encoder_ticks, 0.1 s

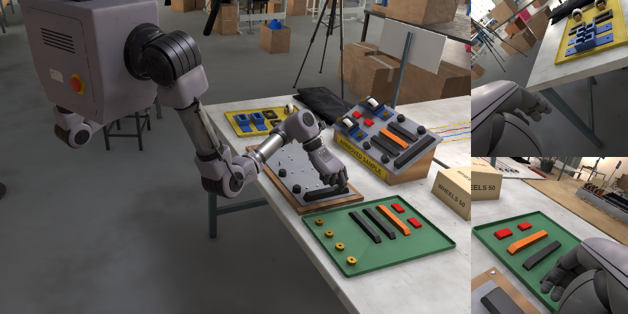R joints 11 11 89 -30 -96 102, 467 -465 78, 21 -9 -97, -24 -97 3, 26, tips 15 26 124, 22 67 125, 5 67 125, -12 42 60, -27 39 54. L joints -2 9 126 7 -86 5, 440 300 131, 0 0 -100, -100 0 0, 96, tips 15 12 123, 26 -105 124, 5 -106 125, -16 -106 122, -40 -102 103. Torso joints 517. Base. Camera -546 -845 773, 69 52 -50, 61 -79 2
2174,2176,3065,1708,952,3203,26,15,26,124,22,67,125,5,67,125,-12,42,60,-27,39,54,2023,2155,3481,2132,1066,2109,96,15,12,123,26,-105,124,5,-106,125,-16,-106,122,-40,-102,103,517,0,0,2048

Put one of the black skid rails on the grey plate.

2141,2231,3121,1782,977,3114,27,16,26,124,22,68,125,5,67,125,-12,41,65,-27,38,58,2023,2154,3480,2131,1066,2108,96,15,12,123,26,-105,124,5,-106,125,-16,-106,122,-40,-102,103,517,0,0,2048
